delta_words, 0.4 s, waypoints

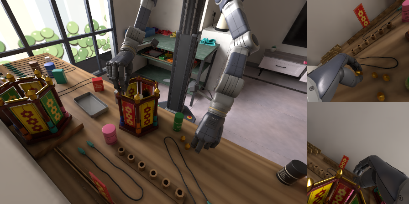R -96 293 428, 1 85 -53, -36 -49 -79, 8, tips 15 35 125, 24 58 125, 6 59 126, -10 40 66, -21 39 59. L 182 455 308, 0 100 1, 54 -1 84, 10, tips 15 -34 124, 24 -57 125, 6 -60 126, -10 -43 56, -22 -42 51. Base. Camera 1307, 3 64 77, 100 -4 0

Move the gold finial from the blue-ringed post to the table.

R right 0 close 1t500500500i501501501m500500500r500500500l500500500 L left 1 down 54 tipaway 0 close 10t500486495i499503499m500511494r500500500l500500500 B500500500
